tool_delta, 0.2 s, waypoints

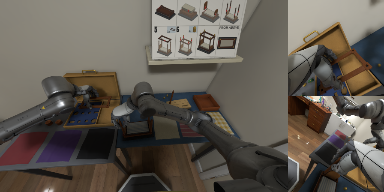R -117 477 254, -5 100 -8, -99 -6 -10, 3, tips 17 40 134, 26 59 136, 6 61 135, -11 47 60. L -309 451 405, 11 99 1, 6 0 -100, 82, tips 10 0 133, 25 -98 136, 6 -99 136, -11 -98 131. Base. Head -4 45. Camera 633, 0 71 71, 100 0 0

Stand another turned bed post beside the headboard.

R500500504500500500497t497507498i499497499m500497499r500500500 L500500500500500500485t500488501i500506500m500503500r500502500 B500500500
